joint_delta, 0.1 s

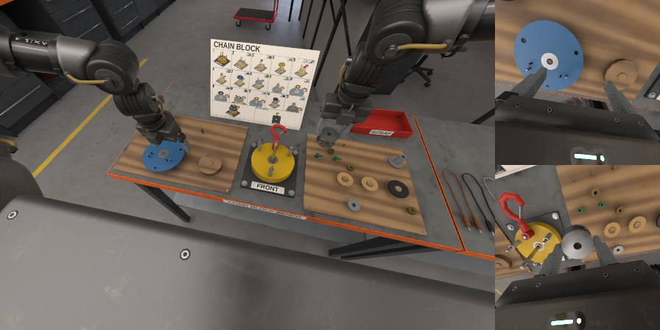R joints 114 20 -115 103 -69 18 -8, 524 -166 179, 0 -1 -100, -3 -100 1, 57. L joints 110 52 -122 127 -68 -4 -21, 432 343 99, 8 -1 -100, -3 -100 0, 110. Torso joints 796. Base. Camera 118 13 588, 51 10 -86, 19 -98 0

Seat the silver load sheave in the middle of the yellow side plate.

R509436532500497520569489 L499586478497497479412500 B500500500
